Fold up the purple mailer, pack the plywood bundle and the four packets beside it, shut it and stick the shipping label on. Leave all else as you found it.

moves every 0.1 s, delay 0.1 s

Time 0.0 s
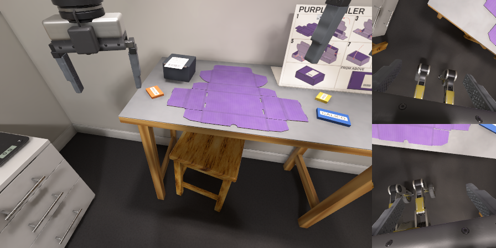C543 R564527317500600500599500515110e607482261 L459547328500600500599500515110e405503281

hold
R500498500 L500498500
R500493500e500493500 L500493500e500493500
R500487500e500486500 L500487500e500486500
R500481500e500481500 L500481500e500481500
R500476500e499479500 L500477500e501479500
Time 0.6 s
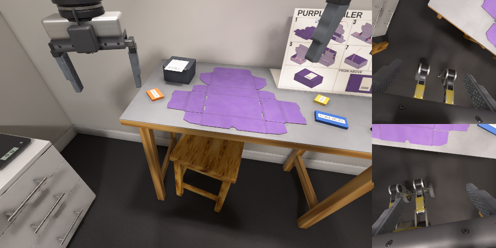C543 R564526318500600500599500515110e607482261 L459546328500600500599500515110e406503281

R500475500e499478500 L500475500e501478500
R500478500e500479500 L500477500e500479500
R500478500e500479500 L500478500e500479500
R500479500e500479500 L500479500e500479500
R500480500e500479500 L500480500e500479500
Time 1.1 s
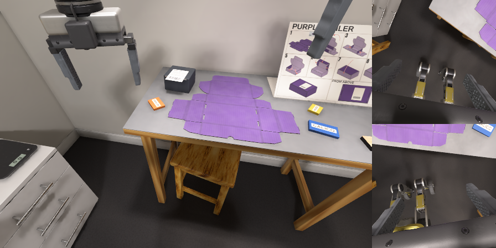C543 R564525318500600500599500515110e607482261 L459545328500600500599500515110e406503281

R500480500e500479500 L500481500e500479500
R500479500e500479500 L500480500e500479500
R500479500e500479500 L500479500e500479500
R500480500e500479500 L500479500e500480500
R500480500e500480500 L500480500e500480500
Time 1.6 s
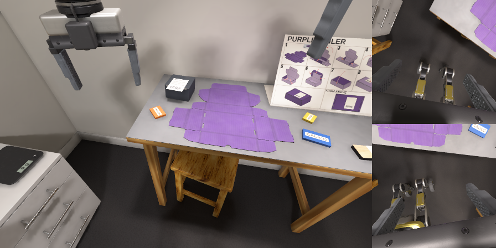C543 R564525318500600500599500515110e607482261 L459545328500600500599500515110e406503281

R500481500e500480500 L500481500e500480500
R500484500e501481500 L500484500e499481500
R500490500e502486501 L500490500e499486500
hold
hold
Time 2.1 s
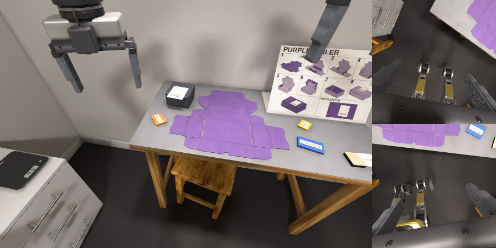C543 R564527318500600500599500515110e607482261 L459547328500600500599500515110e405503281

hold
hold
hold
B500500498
B500500490
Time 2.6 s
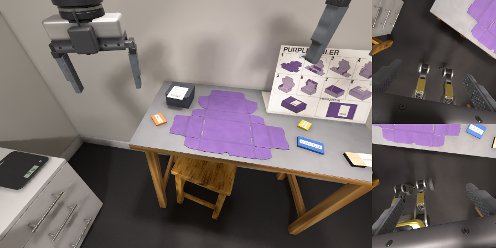C543 R564527318500600500599500515110e607482261 L459547328500600500599500515110e405503281

B500500475
R501500499 L501500500 B500500460
L502500500 B500500447
B500500438
R501500500 B500500433
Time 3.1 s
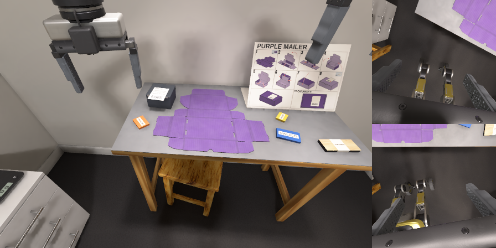C543 R564527317500600500599500515110e608482261 L459547328500600500599500515110e406503281

B500500431
B500500433
L500499500 B500500438
B500500448
B500500460
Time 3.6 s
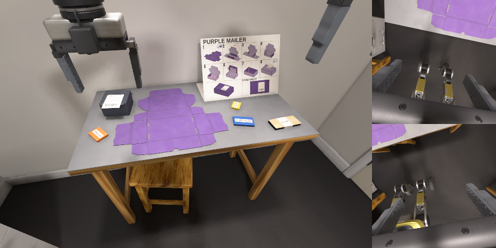C543 R564527317500600500599500515110e608482261 L459547328500600500599500515110e406503281

B500500475
L499500500 B501500490
R498500501 L498500500 B510500499
R498500501 B525500501
B537500500
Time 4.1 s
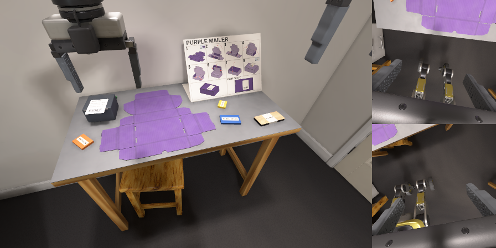C543 R564526318500600501599500515110e607482262 L459546328500600501599500515110e405503282

B541500500
B534500500
B518500500
B503500507
B497500522
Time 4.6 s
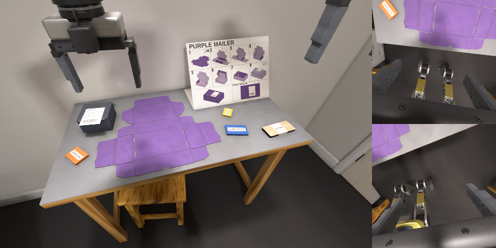C543 R564527317500600500599500515110e607482261 L459547328500600500599500515110e405503281

B498500536
R498500502 L498501501 B500500539
B501500528
hold
R502500499 L502500499
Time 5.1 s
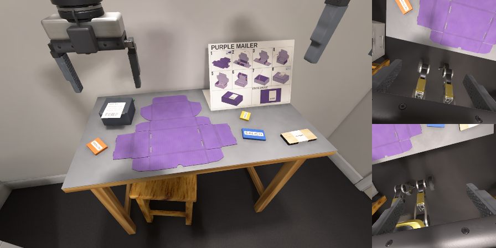C543 R564526318500600500599500515110e607482261 L459547328500600500599500515110e405503281

hold
hold
hold
hold
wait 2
R500501501500501501500
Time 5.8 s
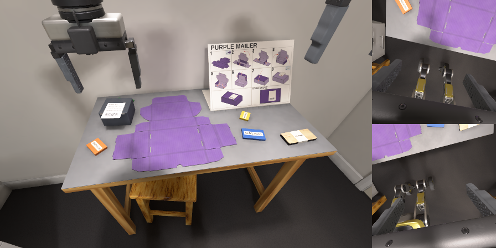C543 R564527318500600500599500515110e607482261 L459547328500600500599500515110e405503281

R499502502500503504500
R499504503500506508500
R498505504500509511500e509509495
R497506506501512514500e510510494
R496506508500515517500e513514494
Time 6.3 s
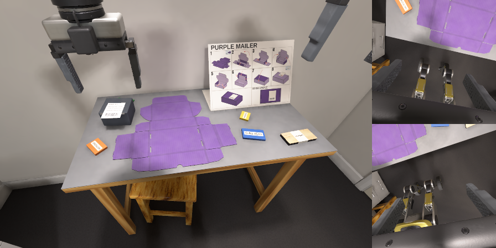C543 R563528319486599501599513504110e611486259 L459547328500600500599500515110e405503281

R495507511499518520500e516519494
R495506513498521524500e517524494
R494505516496523527500e518527493
R494504519495525530500e517531494
R494503522492526532500e517535495
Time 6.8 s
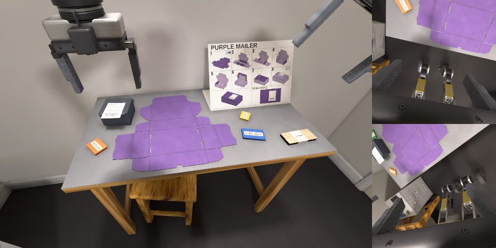C543 R560532326447584510578553467110e620500256 L459547328500600500599500515110e405503281

R495502526489527535500e516540496
R497502530486529538500e513541498
R498504532482529540500e511546498
R500506535479528542500e507548503
R501510538475527543500e503550506
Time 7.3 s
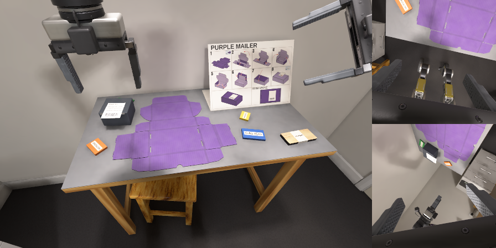C543 R558533342413538533501567425110e627523256 L459547328500600500599500515110e405503281

R500516540471525544500e498553510
R498523541468523546500e493553513
R493528542465520547500e488551515
R488535541461518547500
R481540538457515548500
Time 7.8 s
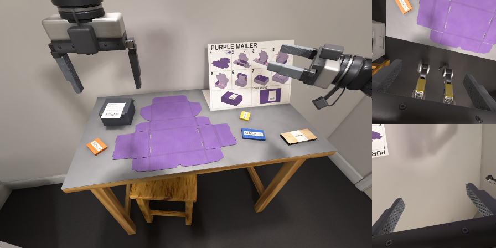C543 R556545364423493563439483423110e622552263 L459547328500600500599500515110e405503281

R473545534454513550500
R463548529452511550500
R453551523450509549500
R445552515448508547500
R440551507448507542500
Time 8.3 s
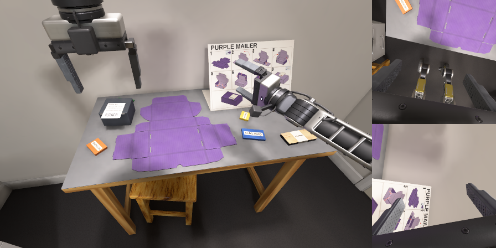C543 R536571380445501583492400495110e604573275 L459547328500600500599500515110e405503281

R439546501450507535500e462515527
R442541497452507528500e463506529
R448535495456508521500e464501529
R454529492460509514500e465496528
R462522492464510508500e467490527
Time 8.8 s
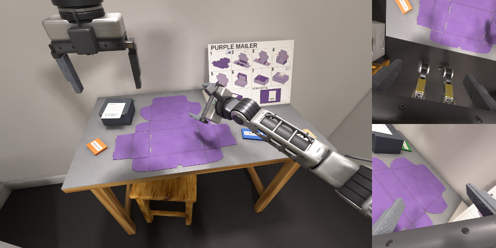C543 R505594380445543572547445569110e583577290 L459547328500600500599500515110e405503281

R470517492468511504500e469486526
R477512492472511500500e472484524
R483507491475511498500e474483521
R488502491479511496500e477482518
R491500492482510495500e479482515
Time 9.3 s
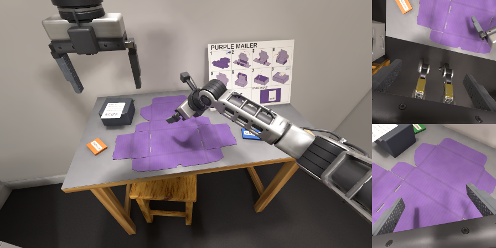C543 R491601375456575549564488576110e568569303 L459547328500600500599500515110e405503281

R493498492485509495500e482483513
R495497493488509496500e485485510
R497496494491507496500e487488507
R498496495493505496500e490490505
R499498496495504497500e493493504
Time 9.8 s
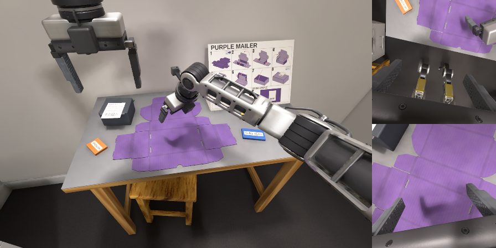C543 R488600371470589535575499566110e560561308 L459547328500600500599500515110e405503281

R500498498497503498500
hold
hold
R499534500500500500466 L502517495508511505460
R499562499 L504534490516522510460
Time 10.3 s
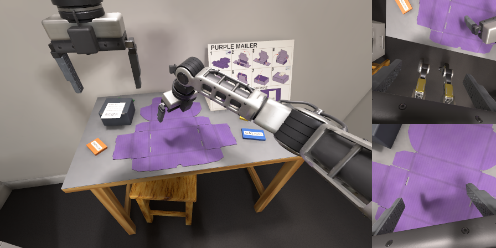C543 R488600371473591533578500563110e558562308 L459547328499600502599501513106e404504281

R500548498 L504540489519525512470
R500516500 L505538489519525512500
R500501500 L507537490519526512500e496507500
L508537491519526512500e500508503
L509537493519526512500e504511507
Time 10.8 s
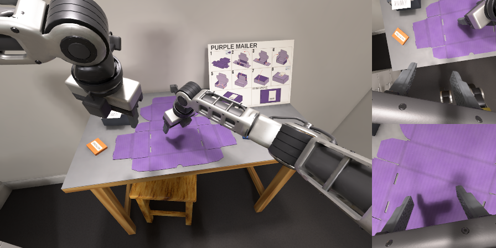C543 R488617370474591533578500563076e557567305 L462569322487590541592527470060e401508280

L511537495518525512500
L512536495519525511500
R500501500 L513535494519526511500
L512535492519526512500
L512535489519526512500e510538511
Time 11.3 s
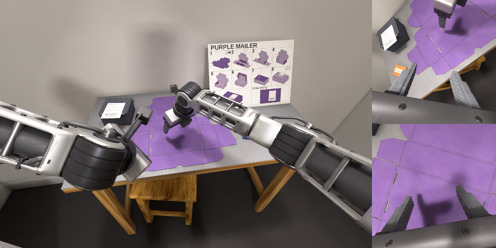C543 R488617370474591533578500563076e557567305 L468589318497567574560560447060e407521287

Re499501500 L511535484519526511500e502549503
L509535480519526511500e494556494
L508534478520526511500e489555486
L508536478519525511500e487551480
L507546483514519508500e488552474
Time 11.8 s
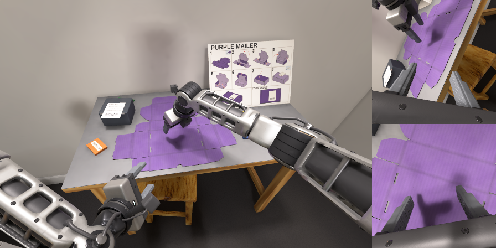C543 R488617370474591533578500563076e557567305 L473609308526540588518587455060e404549283

L504552489509511505500e490550470
L501535495504505502500e494531479
hold
hold
L500499501500500500500
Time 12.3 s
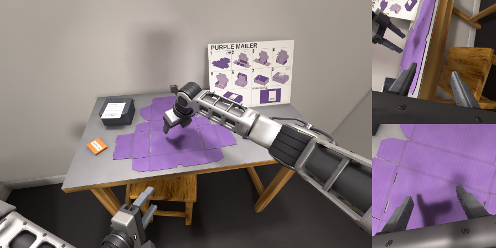C543 R488617370474591533578500563076e557567305 L475626304537532587506593463060e402563275

R500502500
R499513499
R498525498
R499525498
R500518499
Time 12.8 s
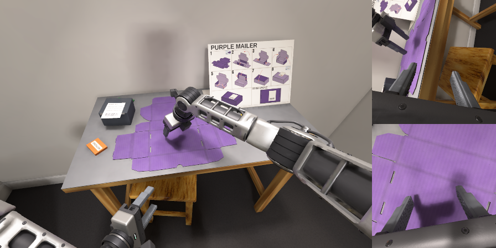C543 R487624370474591533578500563076e555570303 L475626304537532587506593463060e402563275

R500509499
R500502498
R500502487e510502498
R500503476
R500503471
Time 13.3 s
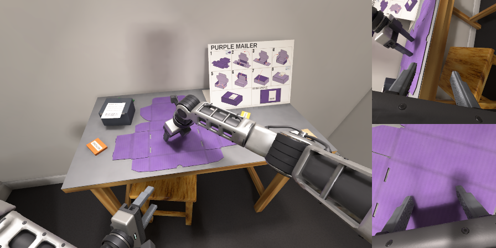C543 R487627366473590533578500563076e558572302 L475626304537532587506593463060e402563275

R500503469
R499503469
R499503469
R499503469
R500503471
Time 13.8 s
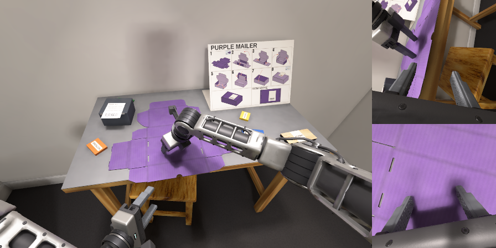C543 R486627350473590534578500563076e565577297 L475626304537532587506593463060e402563275

R501502482
R501503493
hold
hold
R500496499 L505500513e498503497
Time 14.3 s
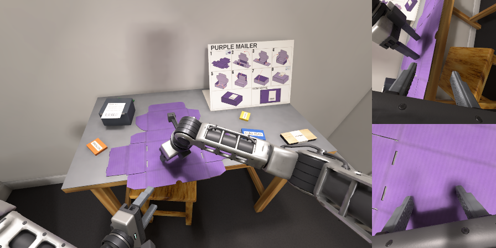C543 R486627344473590533578500563076e567578296 L475626304537532587506593463060e402563275

R501490499499499500500 L510499525500499500500e498506494
R503483502500498503500 L511499528500498500500e500507495
R507481504499495506500 L510498526e502506497
R515477507497490511500 L508499522e501505498
R522472510496486516500 L507499518e503502501
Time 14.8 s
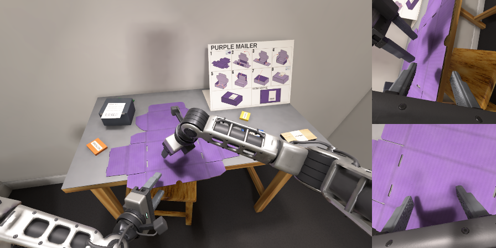C543 R490618346462588528572509569076e574575296 L480625318535532588507593464060e402566273

R529469513496483520500 L506499515
R530468513496483521500 L505498514500500500500
R519479508497489514500 L502500508
R506493503
R499500500500499501500
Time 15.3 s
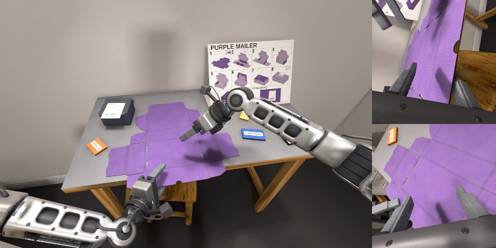C543 R501606351435575512550529582076e588570293 L482625323535532588507593463060e404566274

L500500500
hold
R502499500499499501480 L500500500500500500460
R509490503498495506500 L500500500500500500460
R517481506498491511500 L500500500500500500460
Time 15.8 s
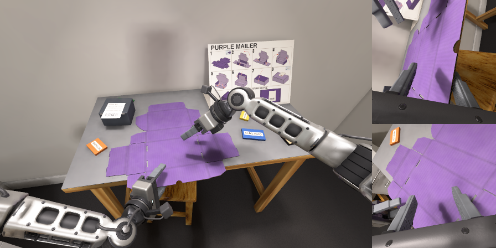C543 R503604351432573509545532583056e589570293 L482625323535532588507593463028e404566274

R521476508497489513500 L500500500500500500471
R521476508497488514500 L500500498499500500500
R520475508497488515500 L500500487492500499500
R520475507497488514500 L500500475486501497500
R521475508497488514500 L500501470483502497500e487487498
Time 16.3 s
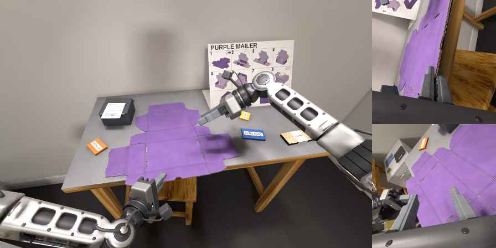C543 R514591355415552488516545588056e588568295 L482625318536540585508589455003e401565273

R522475508497488514500 L500502470482502497500
R522475508497488514500 L501506472480501497500
R520477507498489513500 L502513474478501496500
R513486505498493508500 L501521483476500496500
R505494502499497503500 L499523497475500497500e502483511
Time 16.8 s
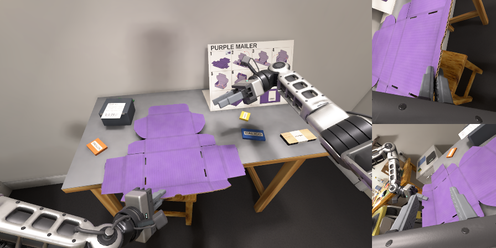C543 R525578359410530469487550586056e579560304 L483628305540563567512569428003e397560273

L499519508477500497500e504477516
L498517513478500497500e507474518
L497514517478500497500
L497511519480499496500
L498506514488499498500
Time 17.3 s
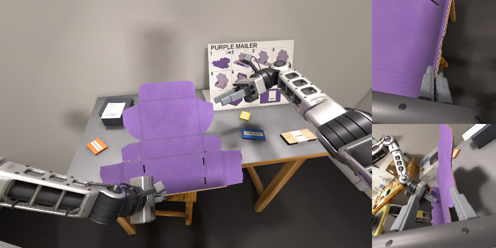C543 R525578359410530468486550586056e579559304 L482636311545581537514534407003e402546283

L498501507
hold
hold
R487508494499500500500
R474515489
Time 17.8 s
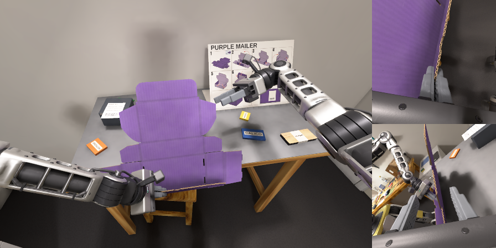C543 R523579358410530468486550585056e579561304 L482637312545583534514531406003e403544284

R470515488
R472510489e499512494
R473509490
R475509491
R484506494
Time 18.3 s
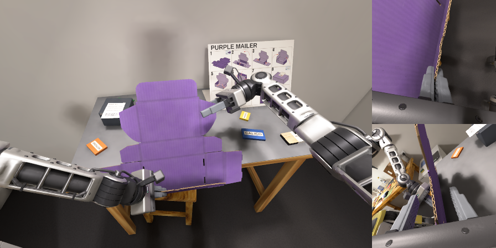C543 R507585352410530468486550585056e577568300 L482637312545583534514531406003e403544284

hold
R500500500
hold
R500500500500500500460
R500500500500500500460
R500500501500500500460
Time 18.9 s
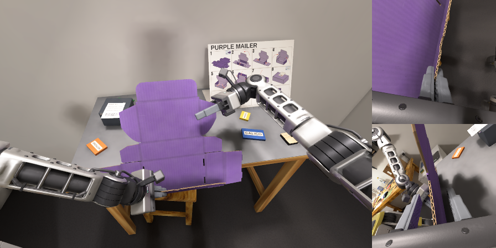C543 R506586351410529468486551585016e577569300 L482637312545583534514531406003e403544284

R500500501500500500484
hold
hold
R500499499501500500500
R501495493509500502500 L500497500502499500500
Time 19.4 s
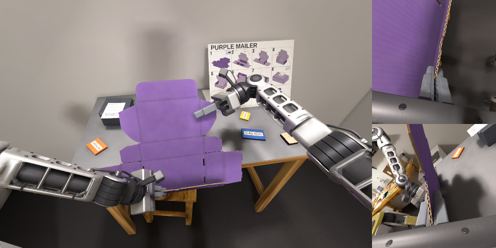C543 R506586351410530468486550586003e577569300 L482637312545582534514531406003e403544284

R502492486518500503500 L500494497504500500500
R503492482523500504500 L501491495505500500500
R502494483523499504500 L502490495507499500500
R502499484523499503500 L502489496509499500500
R501504483523499503500e520508478 L502488496510500500500
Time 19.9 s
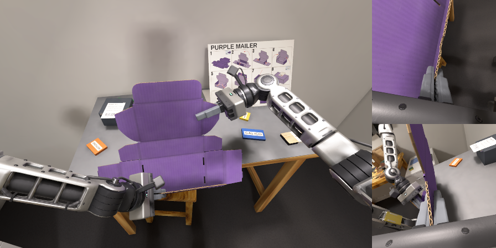C543 R507581344407533482485511598003e589575289 L482633309543580542514541410003e400547280

R501510482523499503500 L502486497512500501500
R501514483523499503500 L503485498514500501500
R500519483523499502500 L502486499515500501500
R500522483523500503500 L502488500515500501500
R501527482522499503500 L501489501514499501500
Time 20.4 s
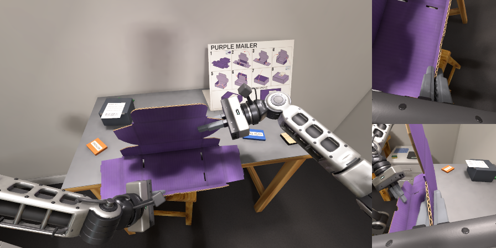C543 R508588335405532498486465593003e597581275 L482627307542570559512560421003e396554276

R501531483521499504500 L501490503513499501500e501509497
R501533484520499504500 L500492504510499501500
R501532486517499504500 L500494504507499501500
R500521491509499502500 L500497503504499501500
R499508498500499501500
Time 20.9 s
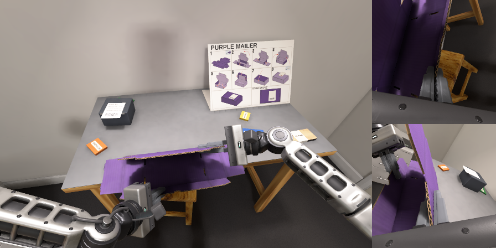C543 R509601329404526508489435575003e597588261 L482623307540561569511571431003e396556274

R497497510488499499500 L500501503495500500500
R496491520478499497500 L499500504489500499500
R495490525473499496500 L499500504486500498500
R495492526473499496500 L499501503486500498500
R495494526473500497500e483486538 L499503503486500498500
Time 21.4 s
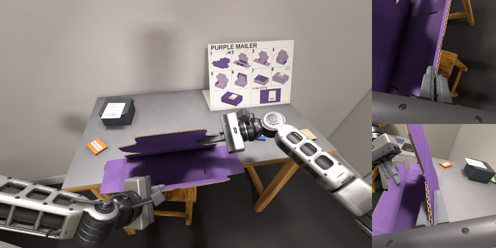C543 R508597339406533497485465593003e592583276 L482622309542571557513558419003e396549277

R495498527473500497500 L499503503487500498500
R495501527473500496500 L500504503487500498500
R495503525475500496500 L500504502487500498500
R497505515484500498500 L500504501491500499500
R499506505493500499500
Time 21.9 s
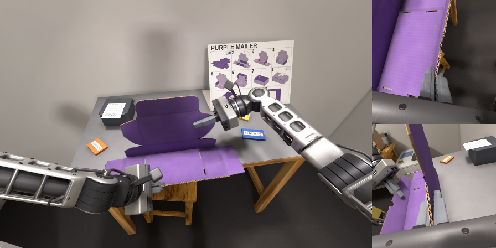C543 R506594351408534483484506598003e581576293 L482621310544579542514540410003e397539280

hold
hold
L500505499499500500531
hold
R500505498
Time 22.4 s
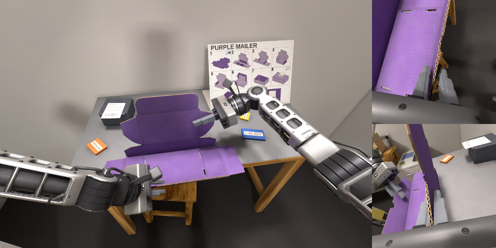C543 R505594352408534482484508598003e581575294 L482622310544579542515540410034e397540280

L501500500499500500500
L498497499
L489483491499498500500e487483492
L479470483498494498500e477477481
L476476485495485495500
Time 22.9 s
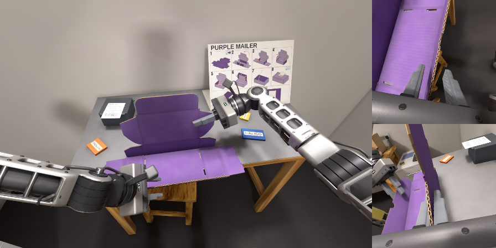C543 R505594352408534483484507598003e581575293 L477615306543579542519538409034e392534276

L478491490491477493500
L480499494490472491500
L480502495490470490500
L480503495489469490500e488511481
L480502495489470491500
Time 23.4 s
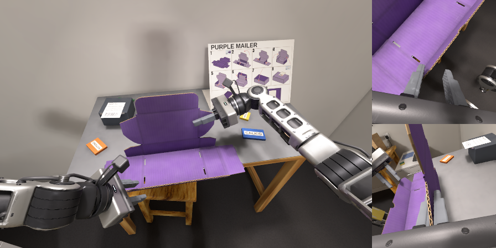C543 R506594352408534483484507598003e581575293 L466613302533581548567515427034e382539264

L480502494490470491500
L480503493490470491500
L480502494490470490500
R500505499 L481502494490470490500e493502485
L481504494490471491500e495501488
